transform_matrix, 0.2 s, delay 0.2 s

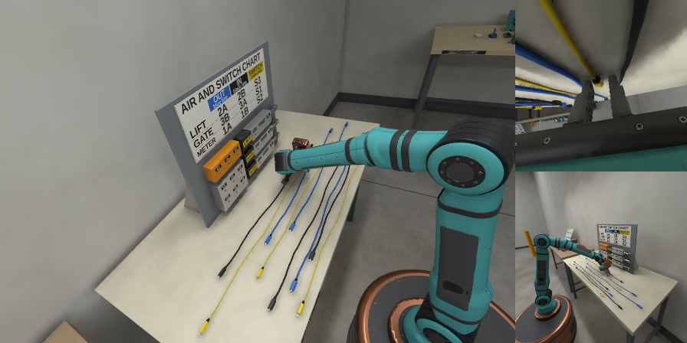R 598 -447 17, -13 -75 -65, 99 -17 0, 22. Camera 409 413 756, 34 -68 -65, -93 -34 -13
matrix: 0.110 0.985 -0.132 0.598 0.641 -0.172 -0.748 -0.447 -0.759 -0.003 -0.651 0.017; gripper: 0.022

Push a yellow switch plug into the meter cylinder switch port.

matrix: 0.111 0.985 -0.131 0.598 0.642 -0.172 -0.748 -0.447 -0.759 -0.002 -0.651 0.015; gripper: 0.000
